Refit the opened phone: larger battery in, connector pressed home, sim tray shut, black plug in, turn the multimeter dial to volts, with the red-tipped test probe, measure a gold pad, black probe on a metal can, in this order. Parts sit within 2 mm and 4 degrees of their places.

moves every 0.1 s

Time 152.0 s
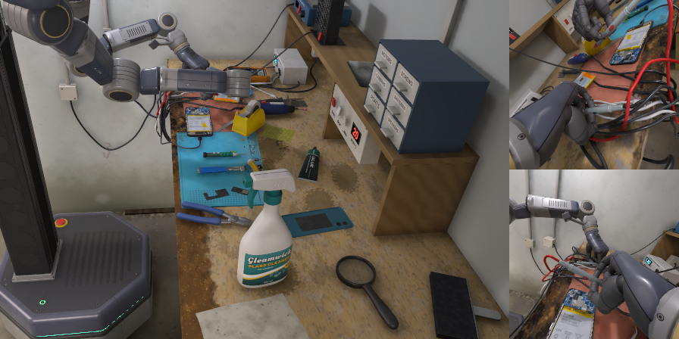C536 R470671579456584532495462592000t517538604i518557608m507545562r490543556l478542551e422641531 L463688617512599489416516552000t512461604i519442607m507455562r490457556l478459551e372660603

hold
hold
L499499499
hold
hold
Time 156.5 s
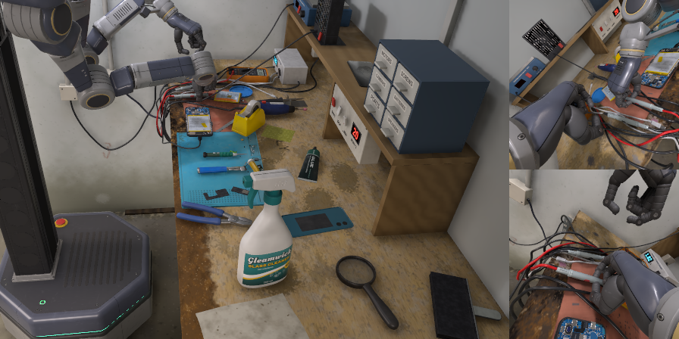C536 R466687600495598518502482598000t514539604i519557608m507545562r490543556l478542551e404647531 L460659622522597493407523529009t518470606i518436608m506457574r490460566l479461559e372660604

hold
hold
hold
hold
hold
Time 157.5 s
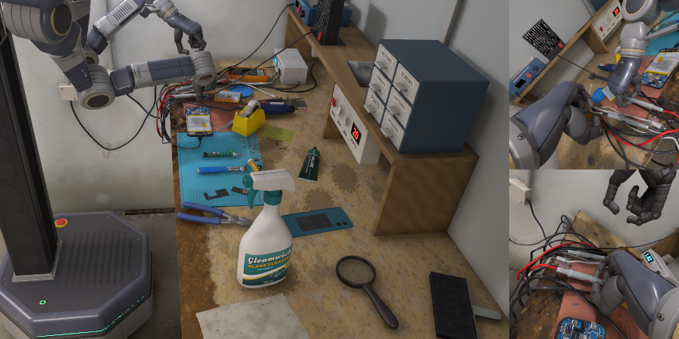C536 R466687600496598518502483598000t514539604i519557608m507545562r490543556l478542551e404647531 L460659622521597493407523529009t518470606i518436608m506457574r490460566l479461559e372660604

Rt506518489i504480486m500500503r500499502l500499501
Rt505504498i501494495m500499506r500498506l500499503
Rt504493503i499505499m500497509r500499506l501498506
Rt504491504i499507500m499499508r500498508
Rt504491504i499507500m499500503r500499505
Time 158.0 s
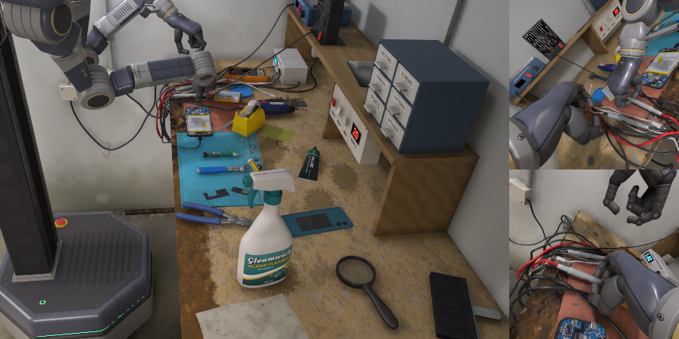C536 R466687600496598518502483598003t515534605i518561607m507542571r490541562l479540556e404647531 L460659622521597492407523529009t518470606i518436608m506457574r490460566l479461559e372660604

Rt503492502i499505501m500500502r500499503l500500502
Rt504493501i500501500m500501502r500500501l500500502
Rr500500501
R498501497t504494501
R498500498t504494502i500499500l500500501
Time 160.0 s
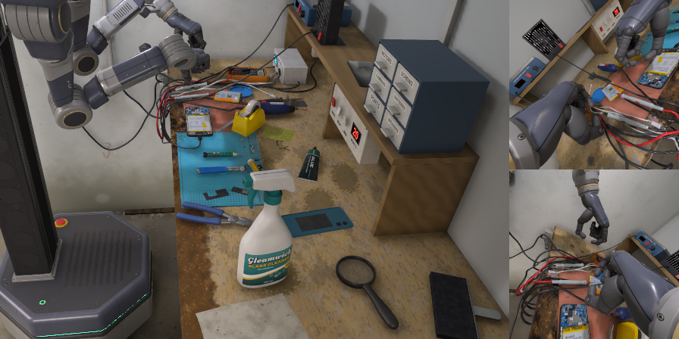C536 R462660582509593535525463590009t518530607i518565608m506544574r490540566l478539560e390656515 L460659622521597492407523529009t518470606i518436608m506457574r490460566l479461559e372660604

R491483469510514496500
R493485474508511496500
R495488482507508497500
R497494491
R498499497501501500500
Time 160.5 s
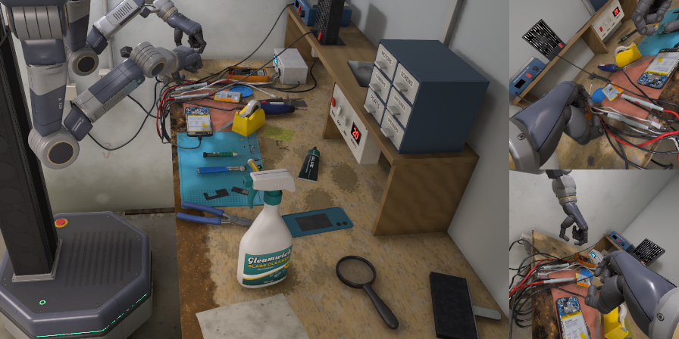C536 R460653571522587545538450578009t518530607i518565608m506544574r490540566l478539560e392661483 L460659621521597493407523529009t518470606i518436608m506457574r490460566l479461559e372660604

R499500500
hold
hold
hold
hold
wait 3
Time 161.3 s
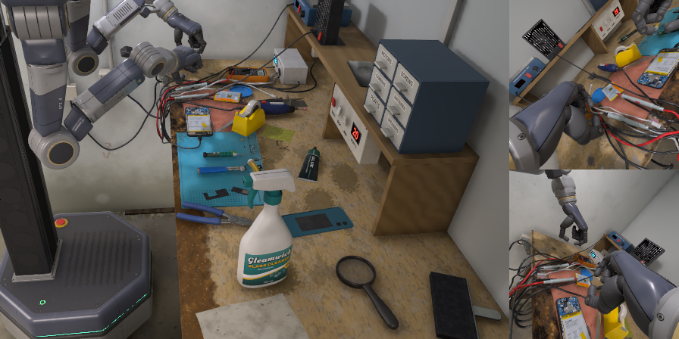C536 R460653571522587545538450578009t518530607i518565608m506544574r490540566l478539560e392661482 L460659622521597493407523529009t518470606i518436608m506457574r490460566l479461559e372660604

R500502496500503501500t500497500i500502500
R501504493499506502500
R503508488497510504500e500499492
R506511484495513506500e498499495 Le503501497
R507512481495515507500e499499495
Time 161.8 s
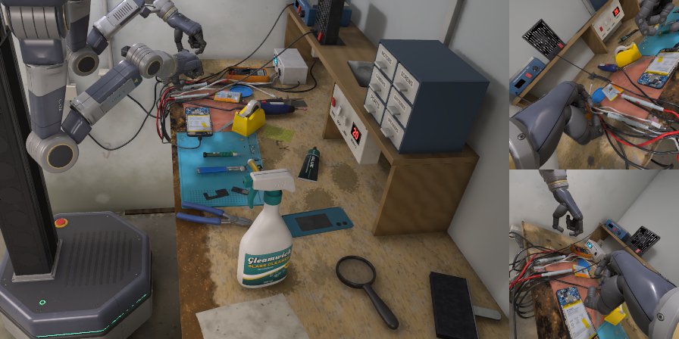C536 R462657566522590538552456574013t518527607i518566608m506544574r490540566l478539560e392660478 L460659622522597493407523529009t518470606i518436608m506457574r490460566l479461559e373660604

R506513481495516508500
R507514480494517508500
R507514480494517508500
R507514480495517508500
R507514481495517508500
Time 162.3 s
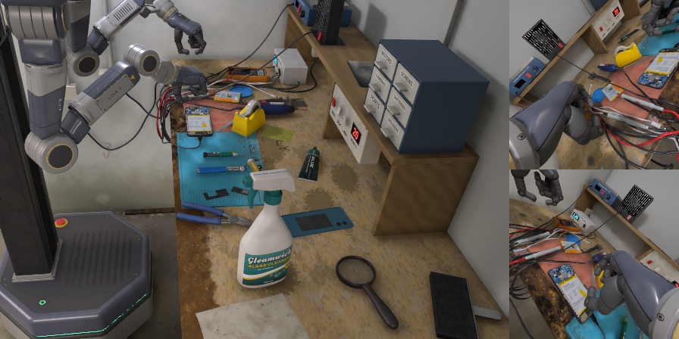C536 R466664555518596522578473557013t518527607i518566608m506544574r490540566l478539560e392660477 L460659622521597493407523529009t518470606i518436608m506457574r490460566l479461559e373660603

R507513481494516508500
R507513480494516507500
R508514480494517507500
R508514481495516508500
R507514481495515508500
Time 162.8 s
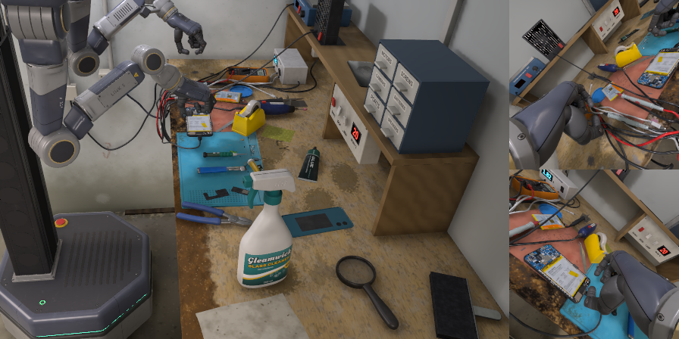C536 R471672544508599507594490531013t518527607i518566608m506544574r490540566l478539560e391661485 L460659622521597493407523529009t518470606i518436608m506457574r490460566l479461559e373660603

R506515482495515507500
R505517486496511505500
R503518491497507503500
R501519495
R499519499
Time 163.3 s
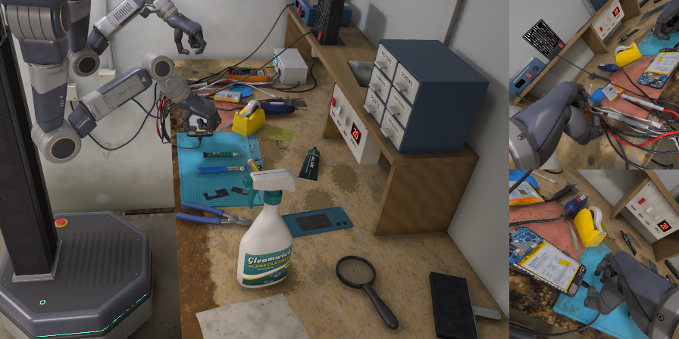C536 R473682538500600500599500514013t518527607i518566608m506544574r490540566l478539560e391661488 L460659622521597493407523529009t518470606i518436608m506457574r490460566l479461559e373660603

R499516500
R499511500
R499507500
R500504499
hold
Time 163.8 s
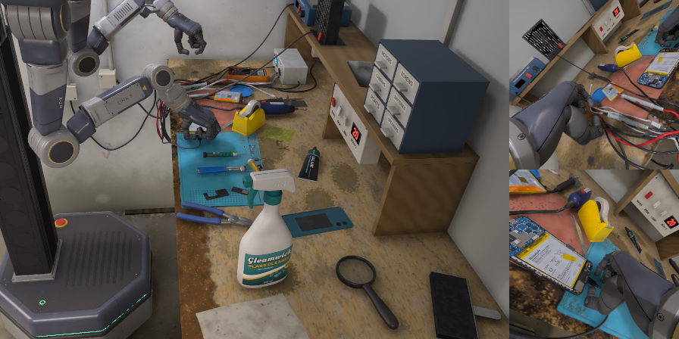C536 R473688538500600500599500515013t518527607i518566608m506544574r490540566l478539560e391661484 L460659622521597493407523529009t518470606i518436608m506457574r490460566l479461559e373660603

R499500499
hold
hold
hold
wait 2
R501499500
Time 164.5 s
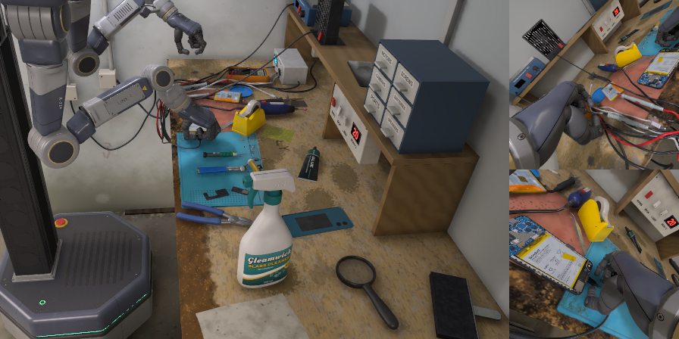C536 R473688538500600500599500515013t518527607i518566608m506544574r490540566l478539560e391661484 L460659622521597493407523529009t518470606i518436608m506457574r490460566l479461559e373660603

R502499500
R502500500
R502500500
R502499499
R502499499
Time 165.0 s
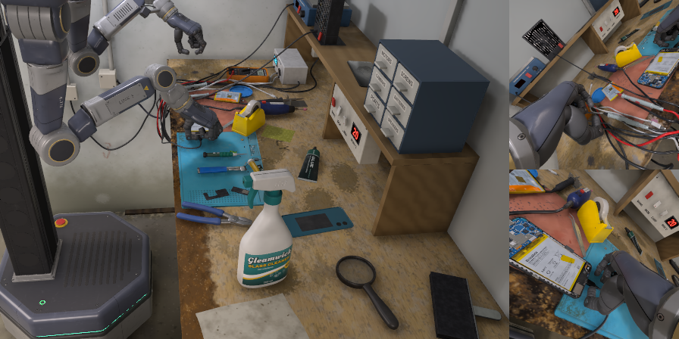C536 R475688538500600500599500515014t518527607i518566608m506544574r490540566l478539560e391661486 L460659622521597493407523529009t518470606i518436608m506457574r490460566l479461559e373660603

R502500500
Rt499501499
hold
hold
hold
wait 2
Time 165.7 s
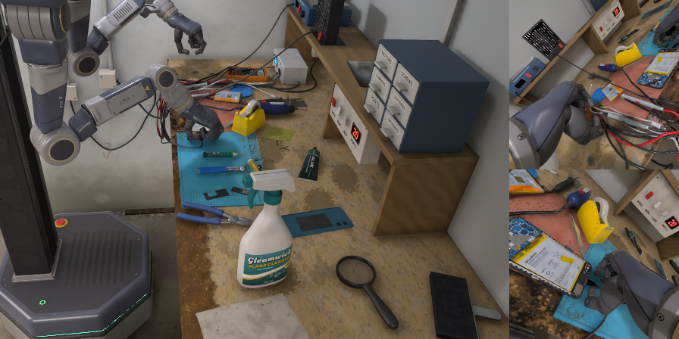C536 R475688538500600500599500515013t517527606i518566608m506544574r490540566l478539560e391661487 L460659622521597493407523529009t518470606i518436608m506457574r490460566l479461559e373660603

R498499499
R497497499
R496494499
R496489499t500496500i499504500
R496484499500499498500t499487503i498513501
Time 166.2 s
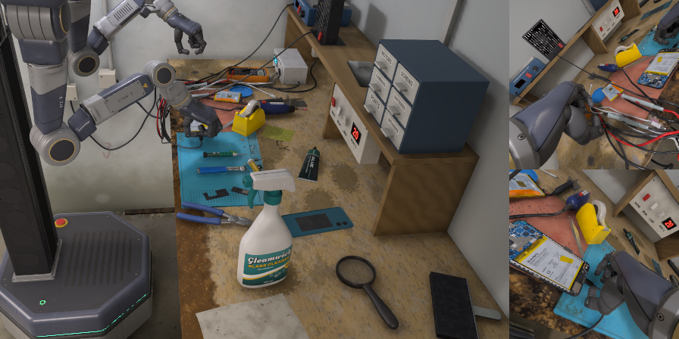C536 R474686538500600500599500515014t517527606i518567608m506544574r490540566l478539560e391661486 L460659622521597493407523529009t518470606i518436608m506457574r490460566l479461559e373660603

R495480499501498496500
R493475499501496493500t499491502
R491470499502494490500
R490468498503493489500e505497468
R491469498503493489500
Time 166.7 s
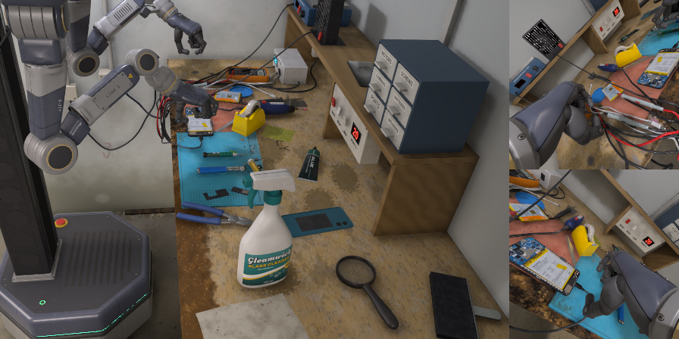C536 R471670537517598505596482524032t516514609i516579609m506544574r490540566l478539560e392660476 L460659622521597492407523529009t518470606i518436608m506457574r490460566l479461559e373660603

R493475499502494490500
R495482499501496493500
R497490499
R498497499500499499500
hold
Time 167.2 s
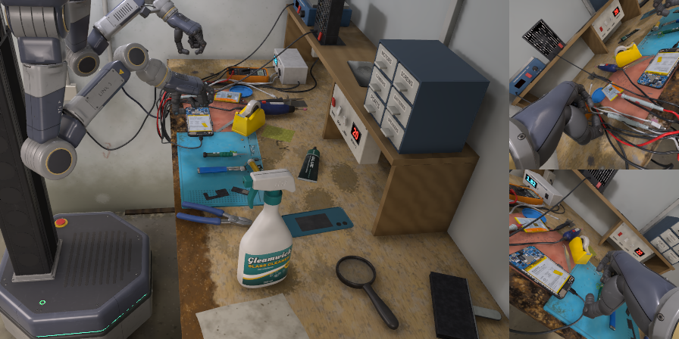C536 R469663537525596508592474529033t516514609i516579609m506544574r490540566l478539560e394659469 L460659622521597493407523529009t518470606i518436608m506457574r490460566l479461559e373660603

hold
hold
hold
hold
hold
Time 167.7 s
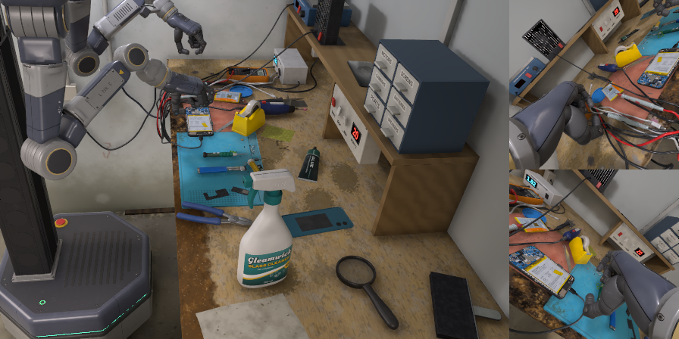C536 R469663537525597508592474529033t516514609i516579609m506544574r490540566l478539560e394659468 L460659622521597493407523529009t518470606i518436608m506457574r490460566l479461559e373660603

hold
hold
hold
hold
hold
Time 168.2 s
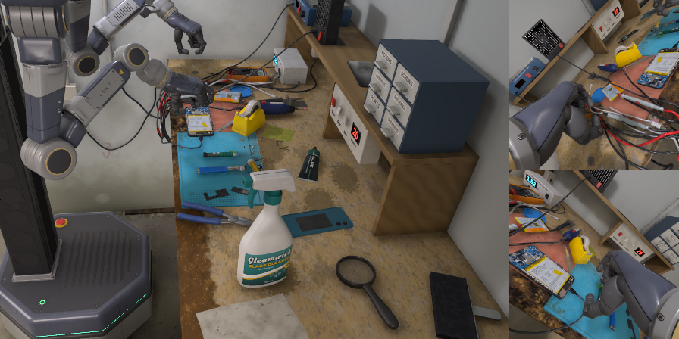C536 R470663537525597508592474529033t516514609i516579609m506544574r490540566l478539560e394659468 L460659622521597493407523529009t518470606i518436608m506457574r490460566l479461559e373660603

done
